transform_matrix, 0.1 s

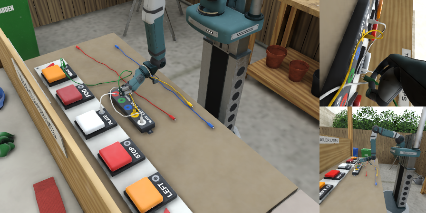R 603 4 81, 71 -49 -50, 65 73 20, 1, tips 15 34 107, 18 55 109, 7 45 62. Base. Camera 1110 1033 1005, -43 -60 -67, -81 59 0
matrix: -0.270 0.650 0.711 0.603 0.466 0.734 -0.494 0.004 -0.843 0.198 -0.501 0.081; gripper: 0.001; thumb: 0.015 0.034 0.107; index: 0.018 0.055 0.109; middle: 0.007 0.045 0.062
base: 0.000 0.000 0.000

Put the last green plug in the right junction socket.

matrix: -0.275 0.629 0.727 0.604 0.390 0.764 -0.514 0.005 -0.879 0.142 -0.455 0.080; gripper: 0.000; thumb: 0.015 0.045 0.101; index: 0.022 0.042 0.100; middle: 0.007 0.046 0.061
